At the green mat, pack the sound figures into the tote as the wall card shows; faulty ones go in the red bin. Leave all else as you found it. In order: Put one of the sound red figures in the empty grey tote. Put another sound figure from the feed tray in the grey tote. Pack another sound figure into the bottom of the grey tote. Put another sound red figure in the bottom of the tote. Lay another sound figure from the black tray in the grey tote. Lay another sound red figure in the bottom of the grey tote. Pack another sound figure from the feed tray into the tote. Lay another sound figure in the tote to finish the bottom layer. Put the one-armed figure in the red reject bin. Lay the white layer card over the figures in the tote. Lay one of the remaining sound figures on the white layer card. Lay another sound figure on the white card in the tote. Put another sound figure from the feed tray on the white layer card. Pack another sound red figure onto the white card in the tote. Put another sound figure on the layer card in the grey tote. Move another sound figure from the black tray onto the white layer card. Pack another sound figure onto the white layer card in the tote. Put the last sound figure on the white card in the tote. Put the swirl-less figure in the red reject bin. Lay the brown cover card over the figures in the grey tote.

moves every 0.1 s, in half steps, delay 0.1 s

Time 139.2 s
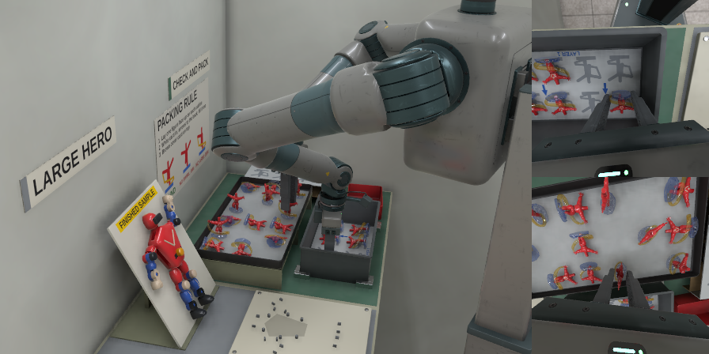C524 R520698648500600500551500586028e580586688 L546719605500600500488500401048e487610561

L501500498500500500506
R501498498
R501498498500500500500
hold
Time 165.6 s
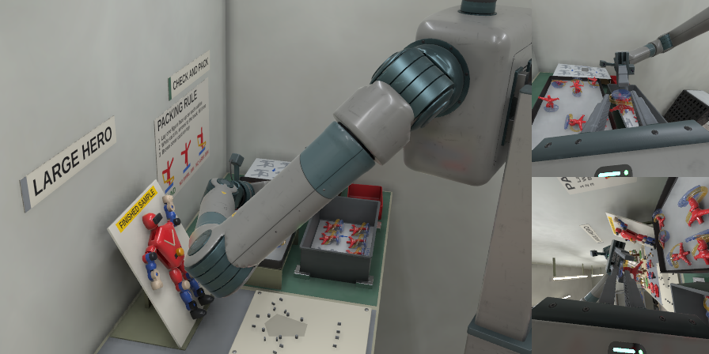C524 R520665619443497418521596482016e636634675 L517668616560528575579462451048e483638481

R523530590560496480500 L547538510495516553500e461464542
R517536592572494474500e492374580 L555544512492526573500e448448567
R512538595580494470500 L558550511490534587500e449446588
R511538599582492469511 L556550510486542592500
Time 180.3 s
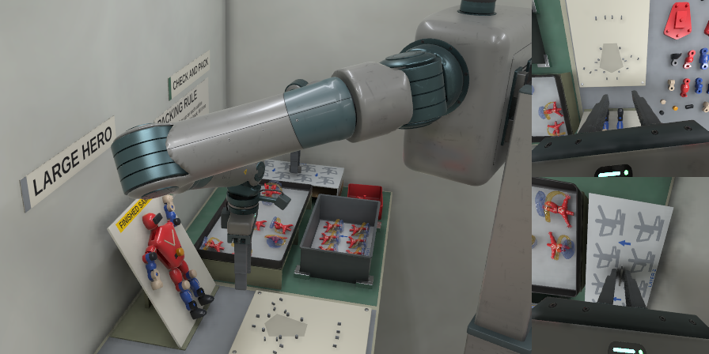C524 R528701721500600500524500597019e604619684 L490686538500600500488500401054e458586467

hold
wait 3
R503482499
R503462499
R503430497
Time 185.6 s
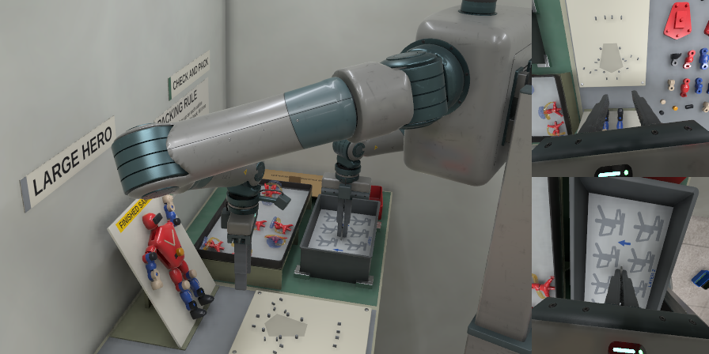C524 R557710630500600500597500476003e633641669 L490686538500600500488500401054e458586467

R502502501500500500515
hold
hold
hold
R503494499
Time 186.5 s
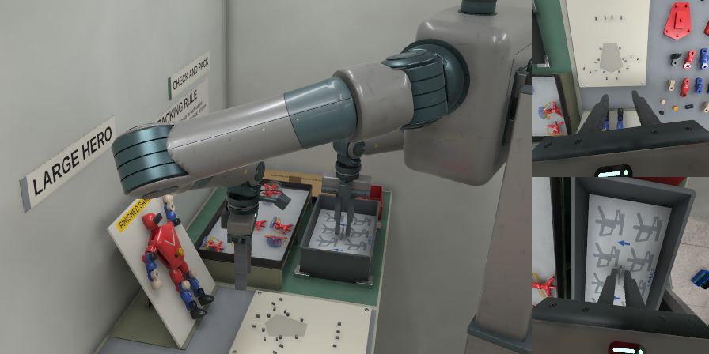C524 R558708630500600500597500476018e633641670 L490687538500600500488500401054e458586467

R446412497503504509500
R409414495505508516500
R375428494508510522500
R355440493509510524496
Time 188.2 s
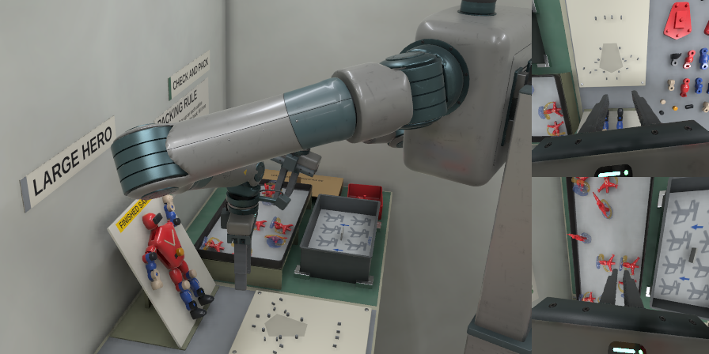C524 R512686628475596509591526468014e600641664 L490687538500600500488500401054e458586467

R490544505
R488554504
R487556506
R490550505
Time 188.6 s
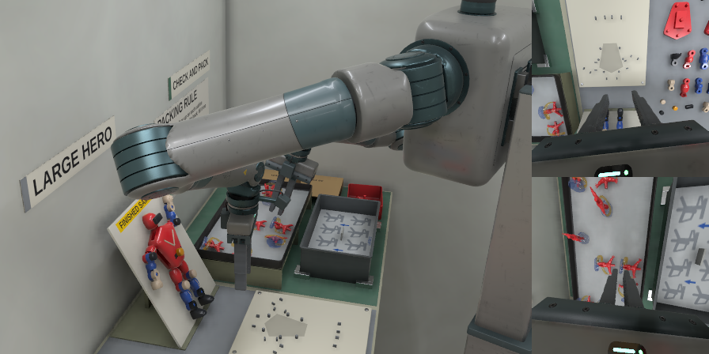C524 R510693629476597509591526467014e600642663 L490687538500600500488500401054e458586467

R492538504
R495526503
R497514501
hold
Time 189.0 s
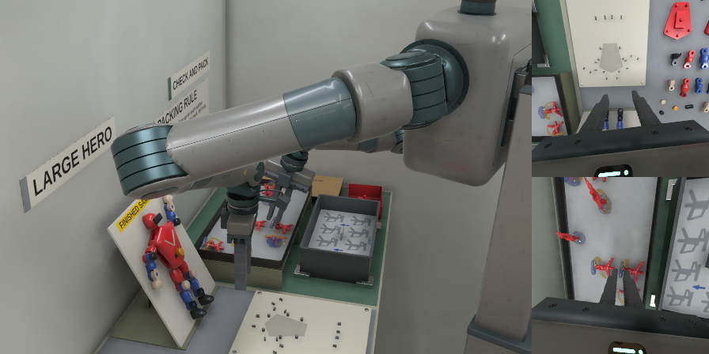C524 R509699630476597509591526467014e601644661 L490687538500600500488500401054e458586467

hold
hold
R503498499500500500486
hold
hold
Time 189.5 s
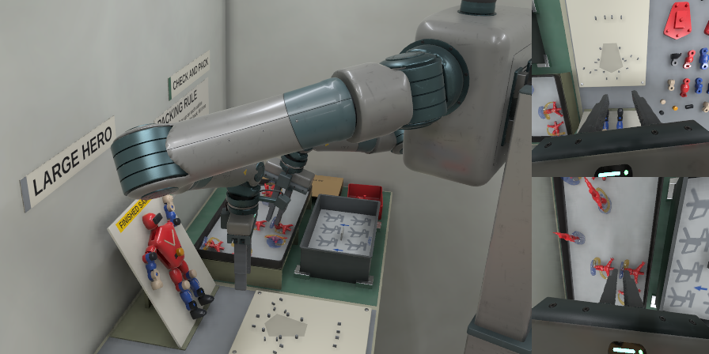C524 R509699630475596509591526468004e601644661 L490687538500600500488500401054e458586467

hold
R502498501
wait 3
R503482499497498503500 L504494514503498499507
R501466498494490506500 L506486534507494498500
R498452493484474516500 L511476573520480490500
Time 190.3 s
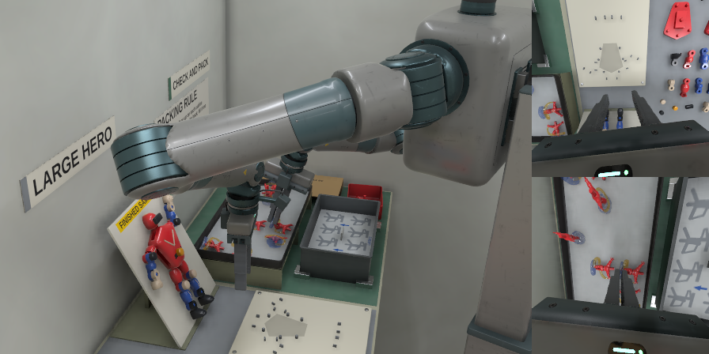C524 R509699630475597509591526468004e601644661 L490686538500600500488500401055e458586467

R495450490474454527500e561466556 L518464609534464482500e500506506
R494448485468438540500 L526452642546452471500e502510501
R493448483464430549500 L531442658551444462500e504520499
R494444479464426557500 L533432665553442455500e506526500
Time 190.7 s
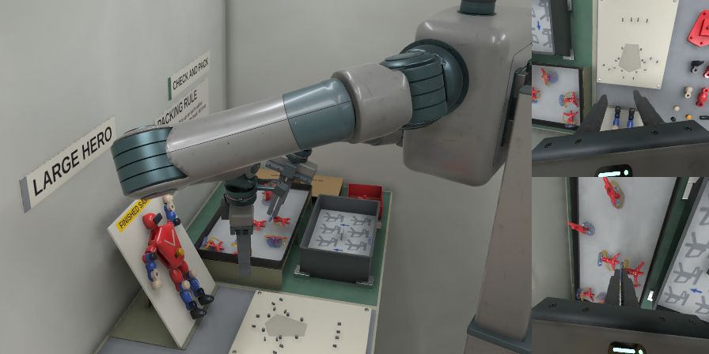C524 R508692628465594494593533482004e608640668 L492682551507599514503514401061e458587468

R494442479466428563500 L531424665553442448500e507530498
R496442482469436566500 L529418653549446447500e506530500
R496446486472444564500e568468531 L524418641546450446500e506532506
R498448489476452566500 L522418630541456446500e506534513
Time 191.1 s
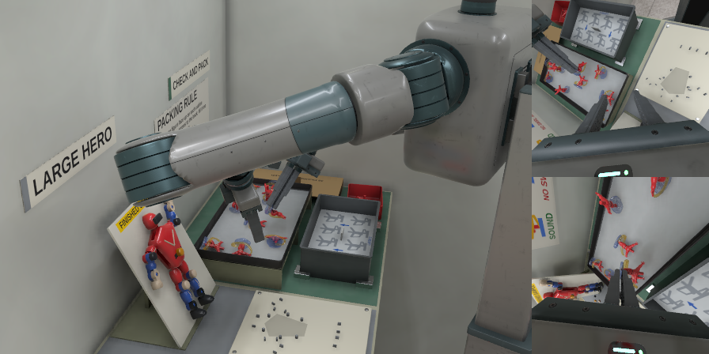C524 R507685625449577461581558508004e623634676 L497672576521588543537534414061e459591468

R497448491478456564500 L519418618539460448500e506532515
R497450491480460567500e535546459 L516420609536466449500
R499446491480462571500e526586418 L514424597530470453500
R502442488480462580500e512606394 L511430586527476458500
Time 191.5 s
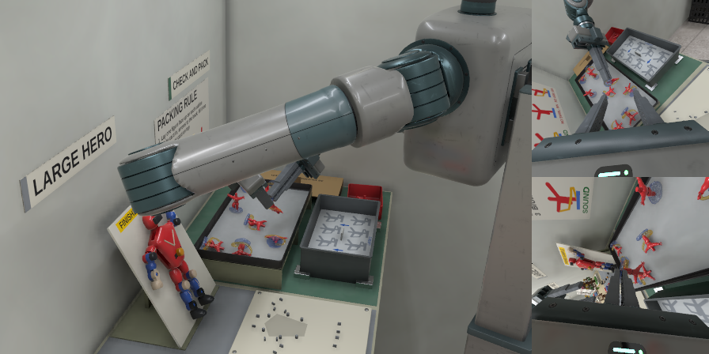C524 R506677623440552439555582516004e630633677 L500660595531569565564535432061e460595470

R506436487477466587500e496604387 L508442570519482468500
R508434488477470594500e475592392 L506460551513490479500
R510434491474476595500e457580397 L502474532508494488500
R511434491474480595500e438570403
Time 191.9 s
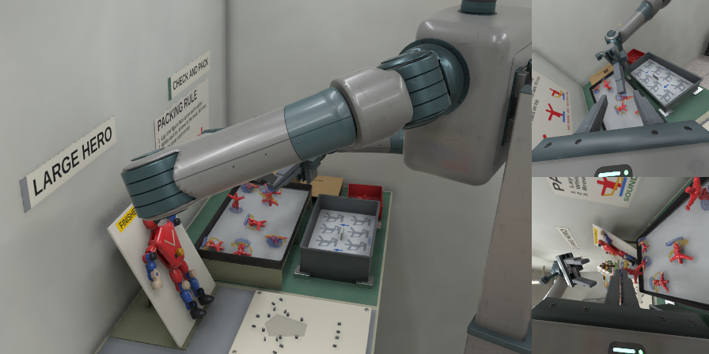C524 R506669622439519423514598513004e632648661 L501651607535555576577529444061e460598474

R511440493477486587500e432554414
R513446492478492577500
R513456494484496560500
R511464493488498540500
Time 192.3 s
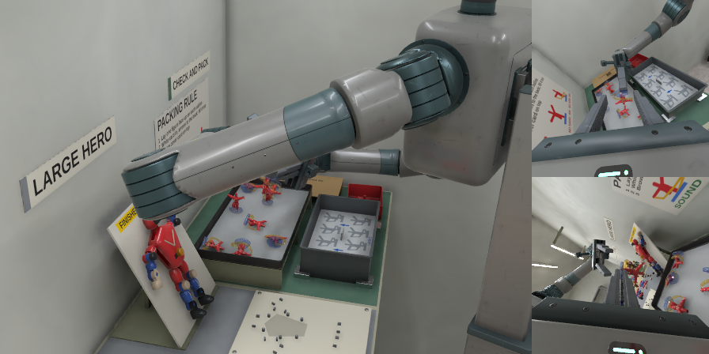C524 R508660621446481418468595500004e623658648 L501650609535553577579528445061e460599475

R508474496492500525500
R505484497496500511500
hold
hold
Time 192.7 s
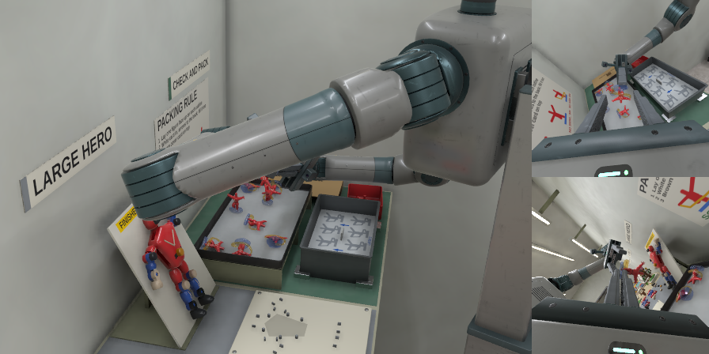C524 R509656620451467419451587494004e619660643 L501650609535553577579528445061e460599475

R503498499
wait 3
L504498499
L506498500
hold
hold
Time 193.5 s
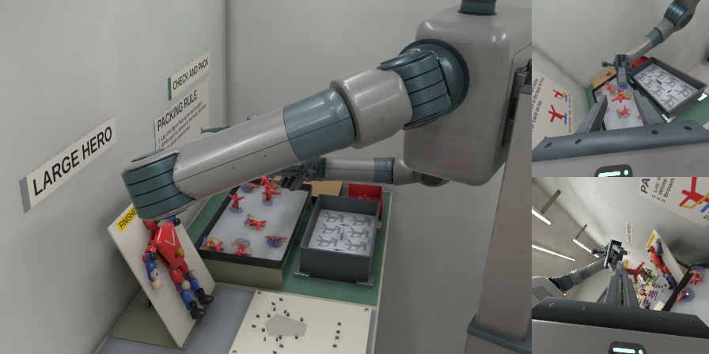C524 R509655620451467419451587494004e619660643 L501650609535553577579528445061e460599475

hold
L509506511
L513514523
L520526541
L525532551
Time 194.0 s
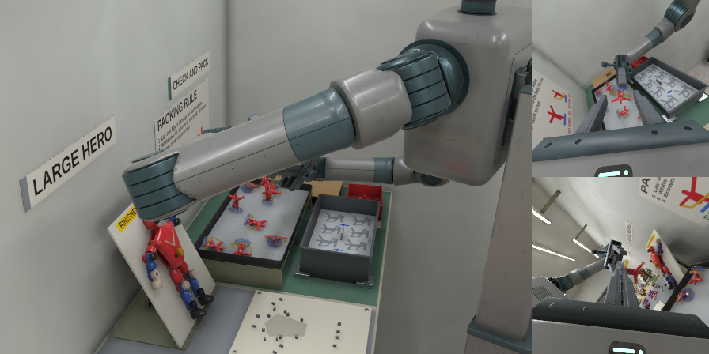C524 R509655620451467419451587494004e619660643 L501650610536553577579528445061e460600476

L527534551
L525530546
L518524534
L513516523
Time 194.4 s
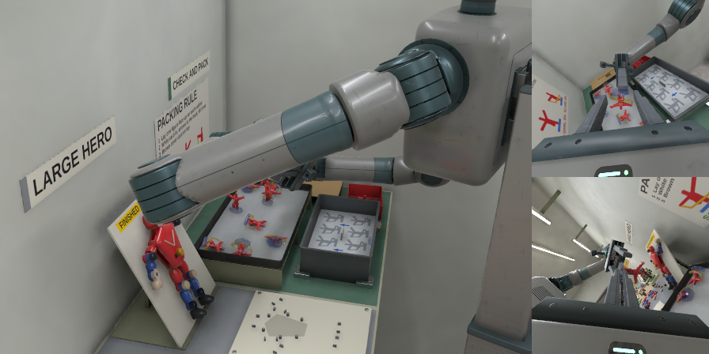C524 R509656620451467419451587494004e619660643 L505655618536553577579528445061e461606484

hold
hold
L504500501
hold
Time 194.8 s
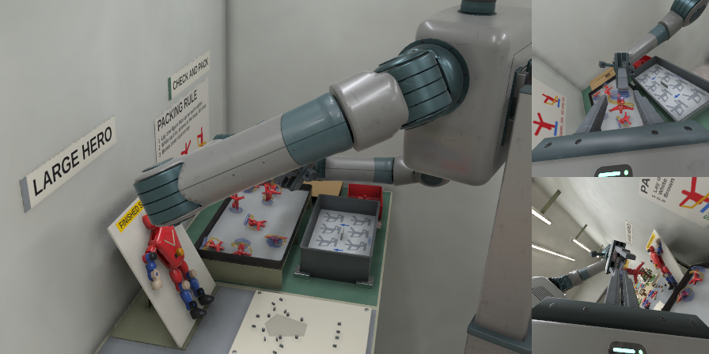C524 R509655620451467419451587494004e619660643 L506658621535553577579528445061e462608487

hold
L503498499500500500484
hold
hold
hold
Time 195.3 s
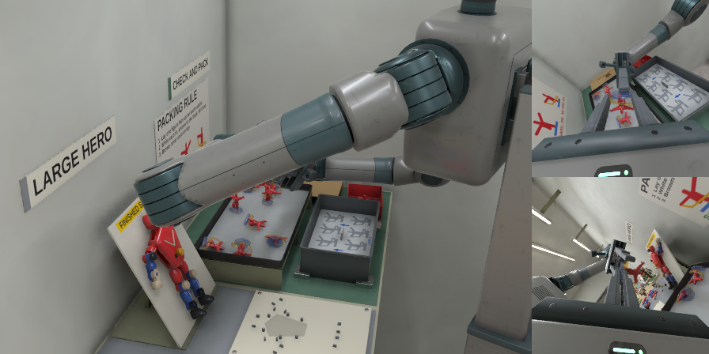C524 R509656620451467419451587494004e619660643 L506658621535553577579528445048e462609488

hold
hold
R500498500500500500512
hold
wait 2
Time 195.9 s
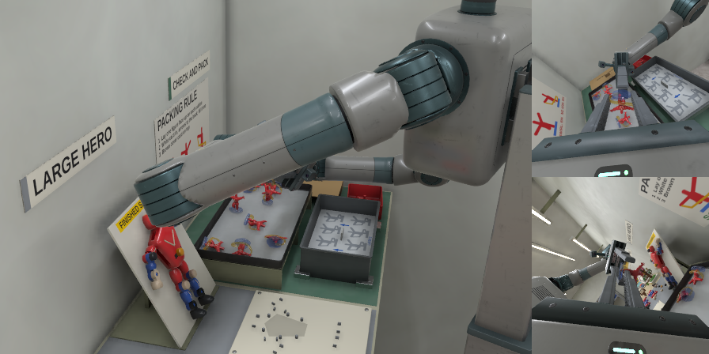C524 R509655620451467419451587494016e619660643 L506658621535553577579528445048e462609488

R509502505
R516506520
R523518537506498489500 L509504497499502502500
R530530554517496470500 L520512496498502506500e501502511
R528540562528494448500 L539532490490510518500
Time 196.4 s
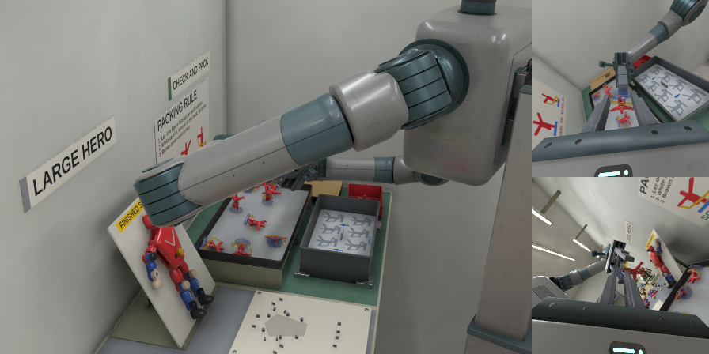C524 R510657622451468419452587494016e620660644 L506658621536553577579528445048e462609488

R524544565538494431500 L556552483480518533500
R516546565544498420511 L572568476470528551500
R510546565546502414500 L577578471463536561500e498496607
R504546565546510414500 L580582468459544566500e500484637
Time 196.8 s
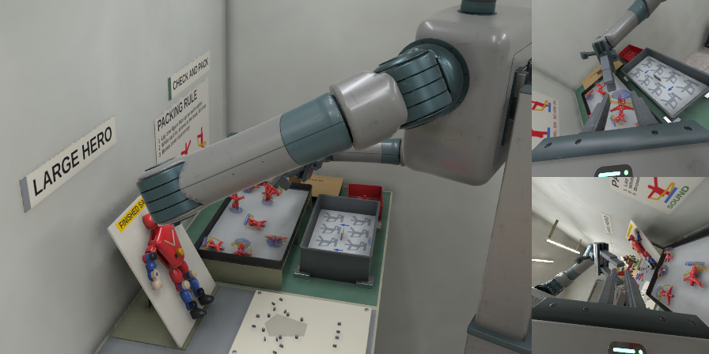C524 R514663632449497414480598509028e627650659 L513665619534563570570533437048e462610493

R499546565548514415500 L579584465455550565500e505474660
R497544566548520415500 L579584461452554562500e517468677
R494542568549524417500 L579580459449556559500e532466688
R492540569550530420500 L577578458446558554500e549468694
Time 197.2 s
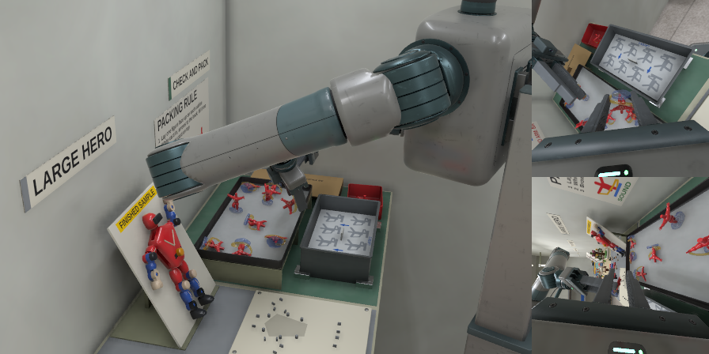C524 R514670641453540421525591532027e628636675 L526678615523585547540536415048e463608514

R488538568553536423500 L577574460446558547500e565472691
R485536569557540426500 L572568463449556540500
R483532570560544429500 L565558465456548530500
R480528571560546434500 L554546472466536520500
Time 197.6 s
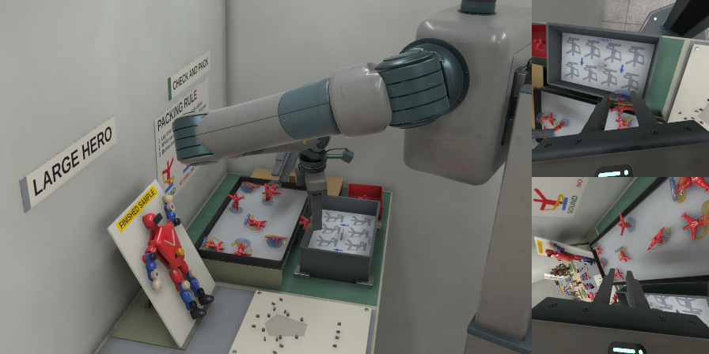C524 R512677652467575443564562545027e620623684 L537690609508598516505516401048e471604542

R479524569563548439500 L541534478479522512500
R478520564562546447500 L530524485
R478514558557542456500 L516512491495504503500
R479510550547534467500
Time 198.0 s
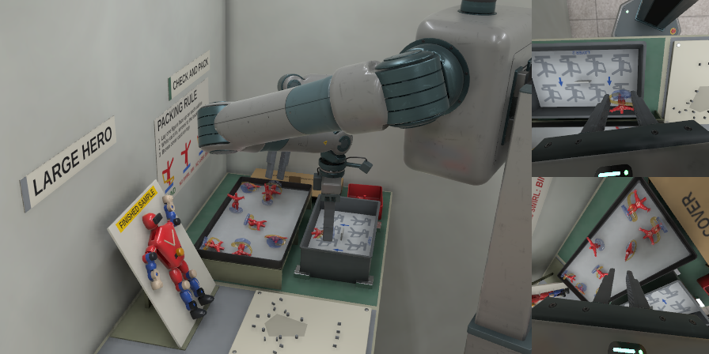C524 R509682662486596476589523540027e603616685 L544696606500600500488500401048e480605556

R480508540532524479500
R484506528521514488500
L503498499
R496500507
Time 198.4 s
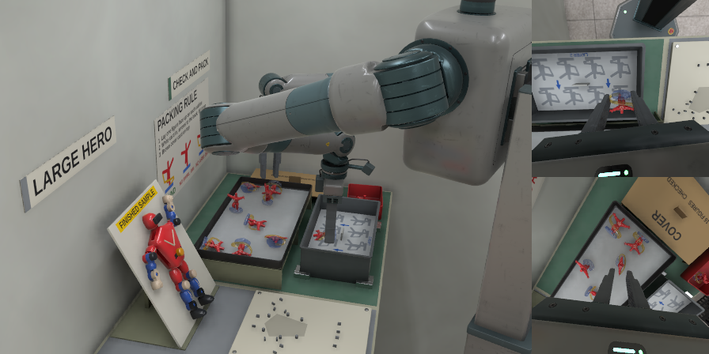C524 R506684670499600498596502528027e591613682 L545697605500600499488499401048e481605557

hold
hold
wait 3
R500498494 L499500496
hold
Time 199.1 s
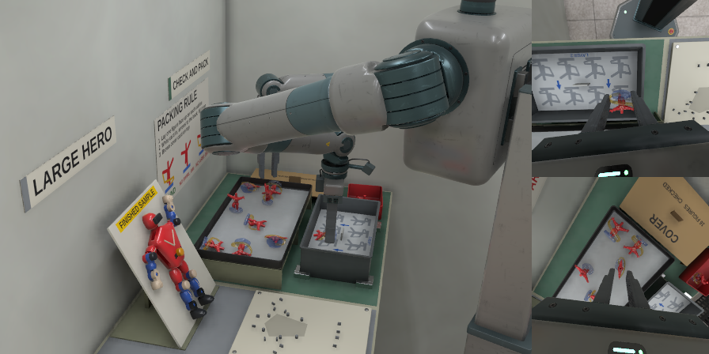C524 R505684671500600500596500527027e590613682 L545697605500600499488499401048e481605557

hold
R499496496 L499498497
L499498497
hold
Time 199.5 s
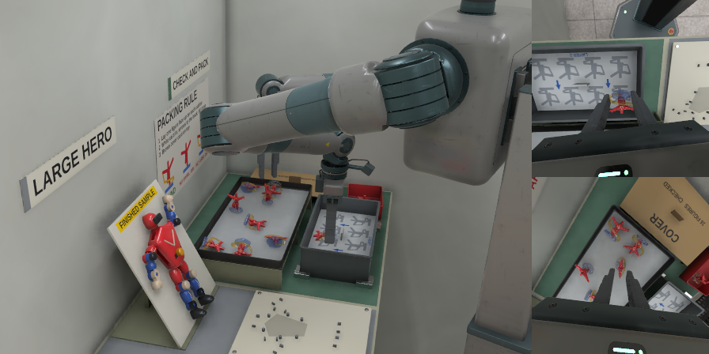C524 R505684670500600500596500527027e590613682 L545697605500600499488499401048e481606556

hold
R501512498 L501510496
R501526498 L501524496
R501546496 L501542496
R501556496 L501554498e512528496
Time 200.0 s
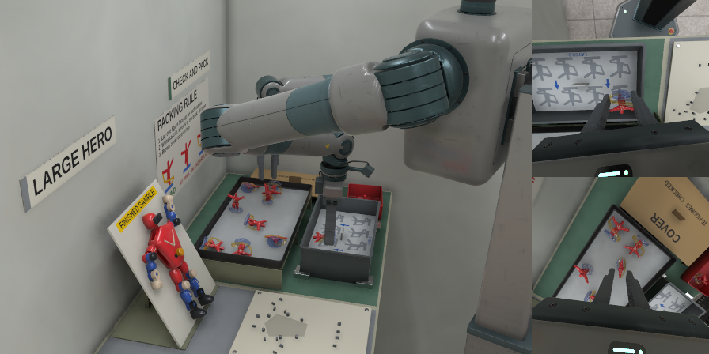C524 R505686670500600500596500527027e590614681 L545699605500600499488499401048e481606556

R501558498 L501556498502502501500e514528496
R501552498 L501550498
R501538496 L501538496
R501526496 L501524496
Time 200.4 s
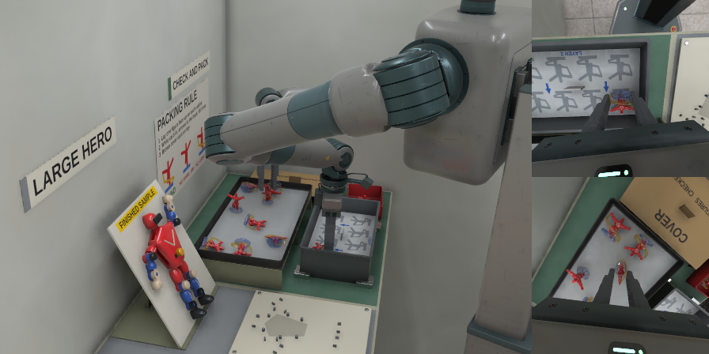C524 R505695670500600500596500527027e589617679 L545707605500600500487500401048e483611556

L501512496
R501506498
L501502498
hold
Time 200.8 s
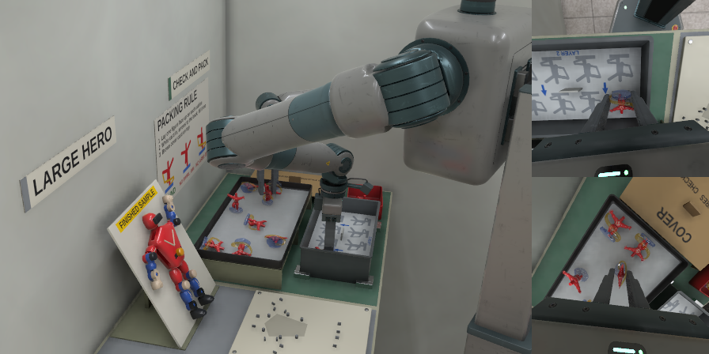C524 R505698670500600500596500527027e589619678 L545710605500600500487500401048e484613555

hold
R501498498500502500483 L499498497500500500510
L499498497500500500506
hold
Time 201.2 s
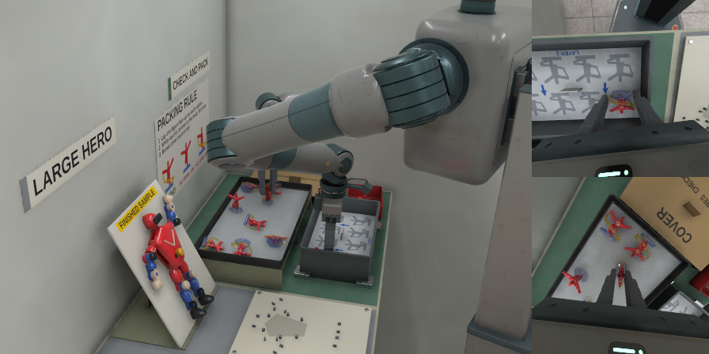C524 R505698670500600500596500527014e589619678 L545710605500600500487500401058e484613555

hold
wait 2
R501482496500496500500 L501482496
R501468496497488501500 L501464498
R500454494491466508500 L497432501501502498500
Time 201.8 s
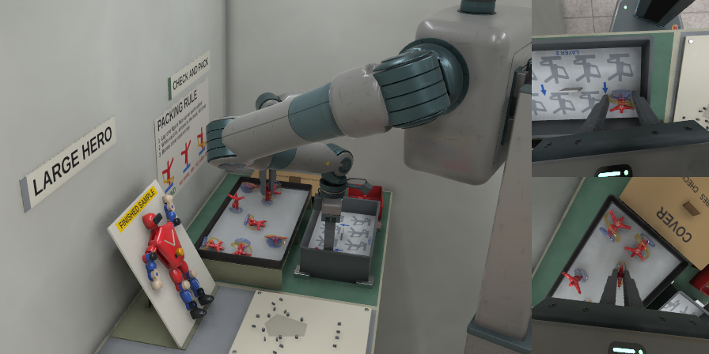C524 R505698670500600500596500527014e589619678 L545710605500600500487500401054e484612555

R499452489484442516500 L492410506501510496500e469438504
R499454485482422523500 L479402518504534489500
R499460483480410529500 L467410529509562480500
R501462479480404533500 L455424540513582473500
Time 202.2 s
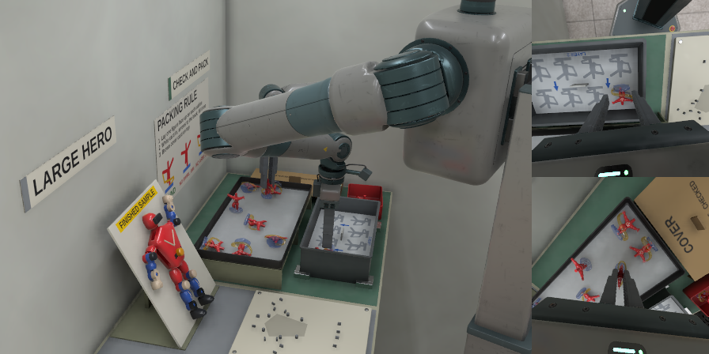C524 R505691670495600493587508548014e593615682 L544699606501600500482501402054e480605556

R503466480483402539500 L449436544518592470507
R504466476486404542500 L446446547525594470500
R506468475488406547500 L445450549529594472500
R509470473490410547500 L444454549532592473500
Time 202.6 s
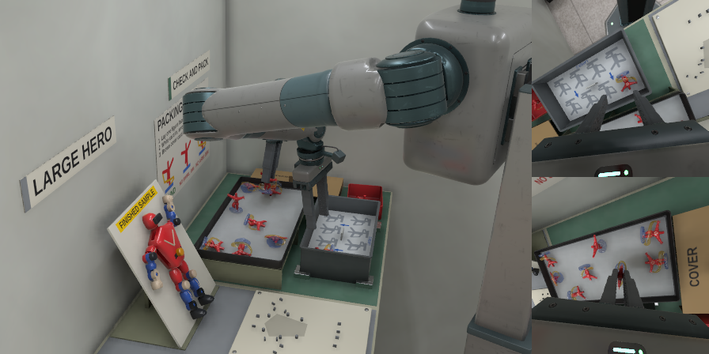C524 R505686667484596478550527582014e601614686 L537688613517599504443513419061e472595550

R511474472494412551500 L443456550536590474500
R511476472496414556500 L443458550540588475500
R514478471499416559500 L441460550544586477500
R513480468500416561500 L441460550548586476500
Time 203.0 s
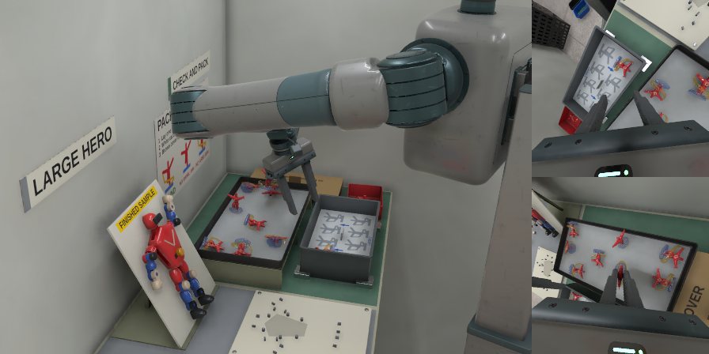C524 R506682663473590464500537593014e609614687 L528682621533594508416534457061e467593543

R515482469504418565500 L439460551552586477500
R515484467506420570500 L439462551556584479500
R517486468509422575500 L439464549560580480500
R517488468510424577500 L442466546556572483500
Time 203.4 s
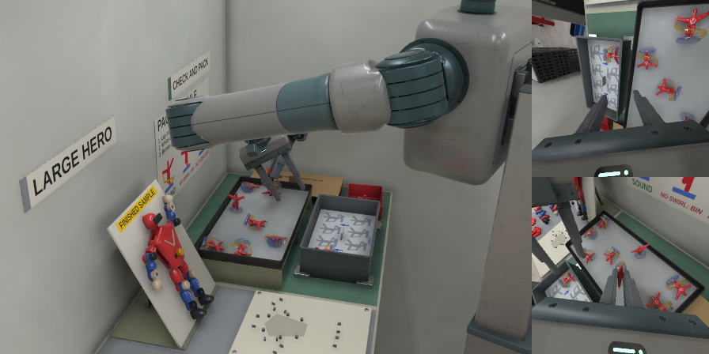C524 R508680659464579451450528582014e617617687 L519676629550586512413549507061e467597540

R517488468513428580500 L447468543549560485500
R517490468514432583500 L456474536537544489500
R517492468517436586500 L463480528525526494500
R517494468519440589500 L475486517
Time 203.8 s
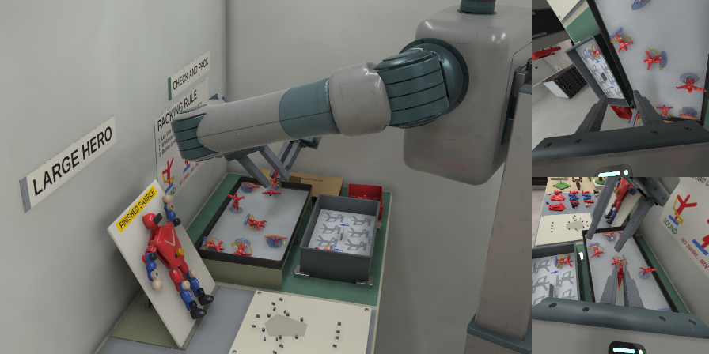C524 R511678654455566439417496556014e625623684 L510671636562577515427549548061e470602542

R517494468521444589500
R519494468522448590500
R518496470522454590500
R518498470522460585500
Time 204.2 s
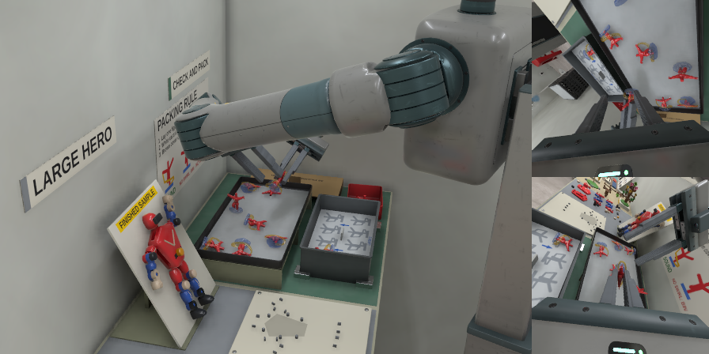C524 R513678650449550430416452527014e631631679 L507670639563576516431547555061e471602544

R517500474519468574500
R515500475516478558500
R515502480511486542500
R512502483506492525500
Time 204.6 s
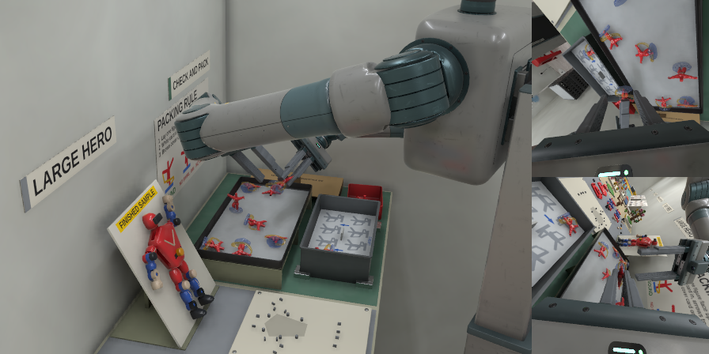C524 R516678646445536425440421507014e634638672 L507670639563576516430547555061e471602544

L501498496
hold
hold
hold
